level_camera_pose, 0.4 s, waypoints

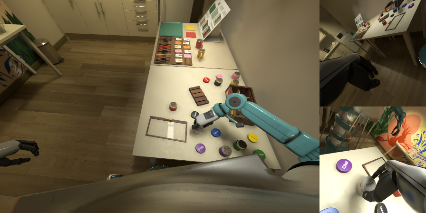R 210 571 235, -1 100 1, -98 -1 -18, 28, tips 15 17 124, 15 74 125, 6 45 63. L -509 479 76, 0 100 0, -52 0 -86, 12, tips 15 -33 124, 24 -60 125, 6 -61 125. Base. Head -9 57. Camera 620, 0 84 54, 100 0 0
R552643309499600501402499482028t500500500i500500500m500500500 L373620269500600500448500414012t500500500i500500500m500500500 B500500500 E500500

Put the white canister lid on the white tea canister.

R552643309499600501402499482035t500494500i500507500m500500502 Lt500501500
